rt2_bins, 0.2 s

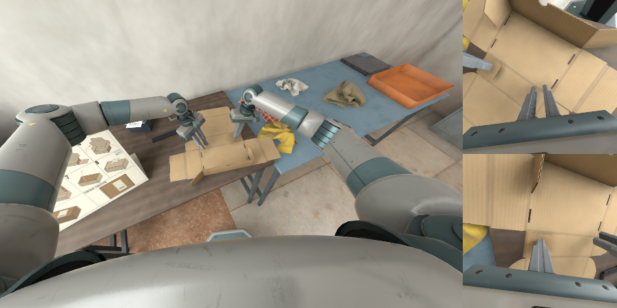R 667 -84 20, -4 27 -96, -15 95 27, 0. L 608 88 36, -7 -25 -96, -76 64 -11, 18. Base. Head -6 57. Camera 124 -7 678, 54 -5 -84, -10 -100 0

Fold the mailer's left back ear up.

0 128 128 128 128 128 128 254 128 151 126 143 119 82 236 128 128 128 128 128
